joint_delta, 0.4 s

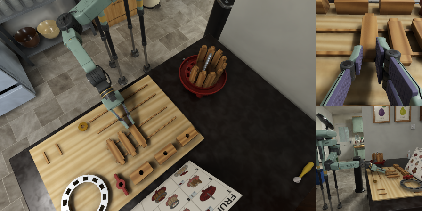R joints 90 75 -89 94 -101 26 -4, 848 -336 812, 91 9 -41, 10 -100 0, 19. Torso joints 589. Base. Camera 1126 -355 1551, -34 22 -91, 53 85 0

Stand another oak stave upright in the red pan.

R429548619385790780168481 B500500500
